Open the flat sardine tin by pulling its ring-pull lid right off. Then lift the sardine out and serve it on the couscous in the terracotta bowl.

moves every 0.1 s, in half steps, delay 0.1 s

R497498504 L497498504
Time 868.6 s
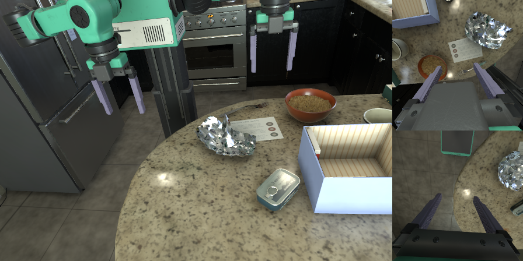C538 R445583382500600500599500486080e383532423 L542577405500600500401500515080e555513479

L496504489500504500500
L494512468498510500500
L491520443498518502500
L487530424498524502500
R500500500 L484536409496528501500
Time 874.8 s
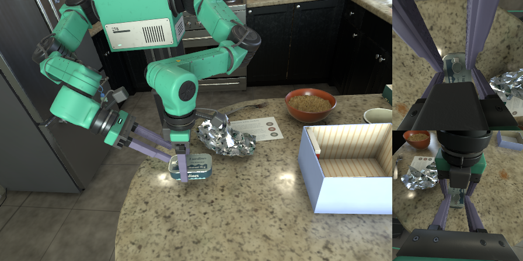C538 R473600358577564496495500400033e390555425 L479616358492600500505500600060e524563421

R496496507 L500500502
L500498502
L500498502
hold
hold
R512512502
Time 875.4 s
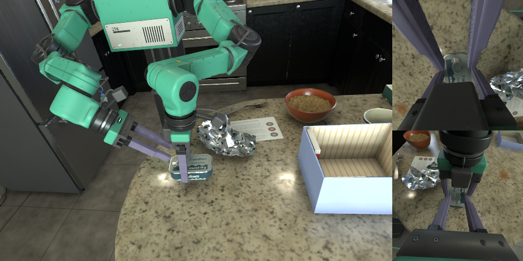C538 R473600358577564496495500400033e389555426 L480616358492600500505500600060e524563421

R524526503
R528532502
R524528501
R514522503
R502518502
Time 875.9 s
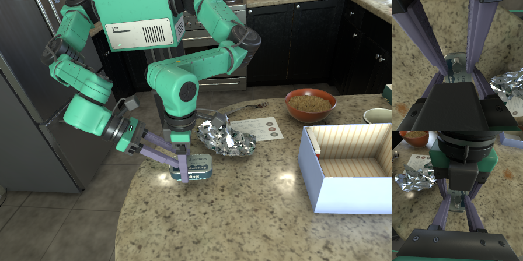C538 R479607358577564497495500400033e397557425 L480616358492600500505500600060e524563421

R497510504
hold
hold
R497500505500500502467
hold
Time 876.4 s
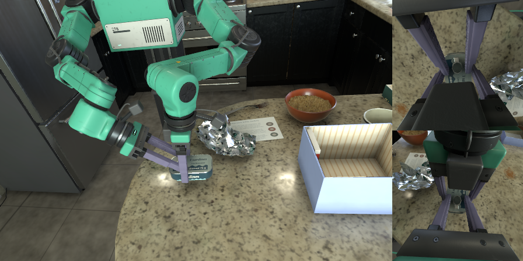C538 R479609358577564496495500400033e398558426 L480617358492600500505500600060e524564421

hold
hold
R497498504
R495492503 L499496504
R495486505 L499500504
R495480505
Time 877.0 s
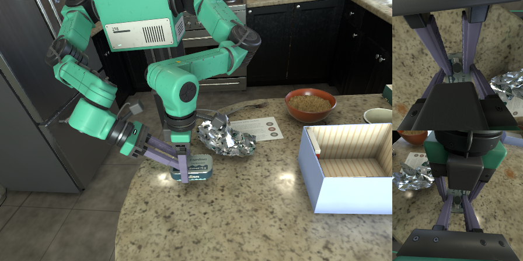C538 R479609358576565496495500400024e397557426 L479616358491600500505500600060e524563421

R495474505500500498500 L501506504
R495468505
R491476504 L502504502
R481482504 L522498500
R468486506 L547498499500498500500
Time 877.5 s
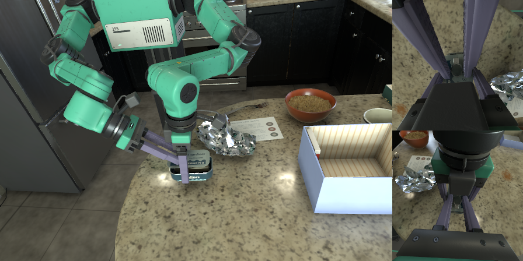C538 R477603358577564496495500400024e394556425 L480617358491600500505500600060e525564422

R449492508e458496504 L560498496500492500500
R437500510 L561498490500482500500
R436526515 L562500484500472500500
R447554520 L563502480500466500500
R461566521 L568502479498464498500
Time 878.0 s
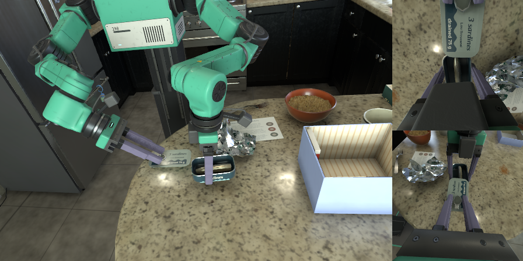C538 R464606360577564496495500400024e382559429 L496618355491600499490500599060e530562424

R474564517 L568502479498464498500
R485556513 L567500481500464500500
R492548509 L567500481500464500500
R497542505 L565502481498464500500
R497536505 L561502482498464498500
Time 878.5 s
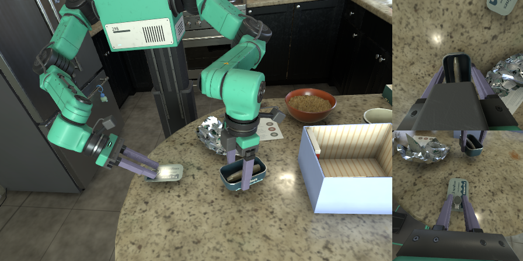C538 R459622363577564496495500400024e383565431 L515619348492600497458500591060e532560425

R497520504 L550502484498466498500
R497506504500500500512 L539504488500470498500
L533510490500478500500
L526516491498486500500
L517526495498492500500
